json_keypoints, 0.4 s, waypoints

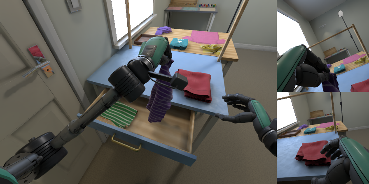R 491 -192 924, 52 64 -57, 86 -40 32, 60, tips 15 9 124, 21 84 125, 4 84 125, -13 84 122, -28 87 110. L 541 26 1071, 72 -30 -62, -65 1 -76, 0, tips 15 -40 125, 22 -50 125, 4 -48 126, -12 -47 122, -28 -49 109. Base. Head 14 36. Camera 150 21 1277, 69 20 -69, 24 -97 -4
{"right": {"points": [429.3, -268.4, 992.5, 456.9, -175.9, 910.8, 525.5, -208.3, 936.5], "thumb": [15.0, 9.4, 124.2], "index": [21.4, 84.5, 125.4], "middle": [3.8, 84.4, 124.8], "ring": [-12.9, 84.3, 121.5], "little": [-27.9, 86.5, 109.6]}, "left": {"points": [454.3, 61.7, 1145.9, 534.8, 26.2, 1063.7, 547.7, 26.0, 1078.9], "thumb": [15.2, -39.7, 125.1], "index": [22.5, -49.6, 125.4], "middle": [3.6, -47.8, 125.8], "ring": [-12.3, -46.8, 121.7], "little": [-27.6, -49.1, 109.5]}, "base": [0.0, 0.0, 0.000], "head": [0.248, 0.621]}

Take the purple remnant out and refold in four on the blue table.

{"right": {"points": [429.3, -268.3, 992.6, 456.8, -175.8, 910.8, 525.6, -208.3, 936.7], "thumb": [15.0, 9.2, 124.2], "index": [21.4, 84.7, 125.4], "middle": [3.8, 84.6, 124.8], "ring": [-12.8, 83.9, 121.5]}, "left": {"points": [456.2, 65.0, 1156.9, 538.0, 28.1, 1076.6, 550.7, 28.0, 1092.1], "thumb": [17.3, -62.6, 115.7], "index": [19.3, -37.9, 120.8], "middle": [4.5, -41.4, 122.4], "ring": [-12.0, -47.0, 121.6], "little": [-27.5, -49.1, 109.5]}, "base": [-0.1, 0.0, 0.000]}
